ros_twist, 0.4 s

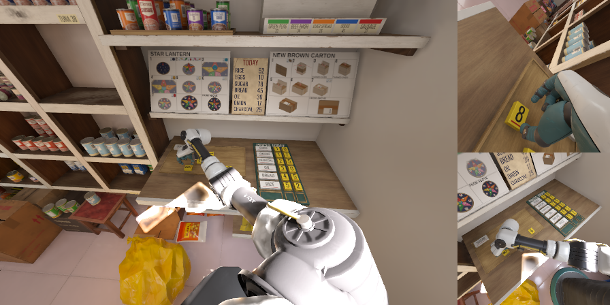R 657 -334 59, 14 -11 -98, 71 70 2, 24, tips 15 20 124, 15 74 126, 6 44 74, -10 40 66, -21 39 60. Base. Head -45 40. Camera 54 -64 660, 54 -54 -65, -71 -71 0

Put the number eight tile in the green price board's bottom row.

twist: {linear: {x: 0.001, y: 0.001, z: -0.008}, angular: {x: 0.00, y: 0.00, z: 0.00}}
gripper: {position: 0.028}
thumb: {thumb_x: 0.000, thumb_y: -0.010, thumb_z: 0.003}
index: {index_x: 0.000, index_y: 0.011, index_z: 0.000}
middle: {middle_x: 0.000, middle_y: 0.000, middle_z: 0.000}
ring: {ring_x: 0.000, ring_y: 0.000, ring_z: 0.000}
little: {little_x: 0.000, little_y: 0.000, little_z: 0.000}
cmd_vel: {linear: {x: 0.000, y: 0.000}, angular: {z: 0.000}}
head: {pan: 0.00, tilt: 0.00}
